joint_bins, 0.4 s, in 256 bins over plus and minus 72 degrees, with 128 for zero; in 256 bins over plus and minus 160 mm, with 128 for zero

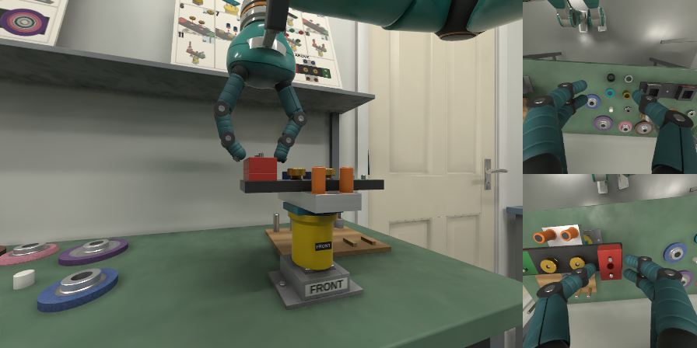R joints 133 65 -78 116 115 -90 -4, 405 -97 191, 4 2 -100, 8 100 2, 40, tips 0 -29 146, 12 28 147, -12 28 147. L joints 144 90 -82 131 129 -96 -19, 320 210 233, 0 -1 -100, 4 100 -1, 64, tips 0 41 145, 12 -40 147, -12 -40 147. Torso joints 407. Base. Head -18 0. Camera 185 -28 158, 95 -31 0, -31 -95 0

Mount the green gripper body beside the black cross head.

131 137 133 128 134 121 123 81 128 128 128 128 128 128 128 128 128 128 128 128 128 128 128 128 129 128 128 128 128 128 128 128 128 128 128 128 128 128 128 128
